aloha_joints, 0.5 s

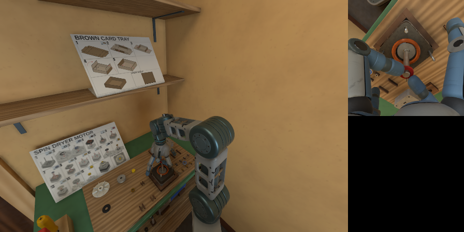R joints 31 -49 0 118 1 62 -3, 494 9 143, 0 -1 -100, 94 35 0, 15, tips 0 -17 128, 97 0 156, 0 18 127, -98 0 156. Torso joints 584. Base. Camera 24 129 732, 80 -33 -50, -38 -93 0
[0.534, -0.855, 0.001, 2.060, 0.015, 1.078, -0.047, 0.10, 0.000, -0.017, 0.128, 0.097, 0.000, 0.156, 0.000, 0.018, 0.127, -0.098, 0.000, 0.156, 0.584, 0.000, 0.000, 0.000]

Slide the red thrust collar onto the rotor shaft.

[0.535, -0.856, 0.085, 2.146, 0.011, 0.909, -0.044, 0.00, 0.000, -0.012, 0.123, 0.097, 0.000, 0.156, 0.000, 0.010, 0.120, -0.098, 0.000, 0.155, 0.584, 0.000, 0.000, 0.000]
